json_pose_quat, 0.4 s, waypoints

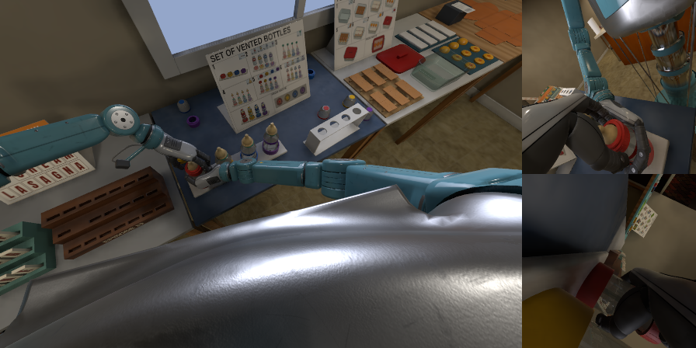R 438 155 61, 79 55 -28, -58 82 0, 14, tips 16 29 122, 21 63 123, 5 53 124. L 405 134 130, 0 1 -100, 25 97 1, 61, tips 15 -9 124, 21 -85 126, 4 -84 126. Base. Camera 96 -15 645, 41 -10 -91, -25 -97 0
{"right": {"position": [0.438, 0.155, 0.061], "rotation": [0.573, -0.241, 0.762, 0.181], "gripper": 0.014, "thumb": [0.016, 0.029, 0.122], "index": [0.021, 0.063, 0.123], "middle": [0.005, 0.053, 0.124]}, "left": {"position": [0.405, 0.134, 0.130], "rotation": [0.002, -0.126, -0.992, -0.006], "gripper": 0.061, "thumb": [0.015, -0.009, 0.124], "index": [0.021, -0.085, 0.126], "middle": [0.004, -0.084, 0.126]}, "base": [0.000, 0.000, 0.000]}

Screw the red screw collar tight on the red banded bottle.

{"right": {"position": [0.438, 0.154, 0.061], "rotation": [0.572, -0.237, 0.765, 0.180], "gripper": 0.000, "thumb": [0.018, 0.050, 0.116], "index": [0.021, 0.054, 0.121], "middle": [0.005, 0.050, 0.123]}, "left": {"position": [0.404, 0.133, 0.130], "rotation": [0.001, 0.173, -0.985, -0.004], "gripper": 0.062, "middle": [0.003, -0.085, 0.126]}, "base": [0.000, 0.000, -0.001]}
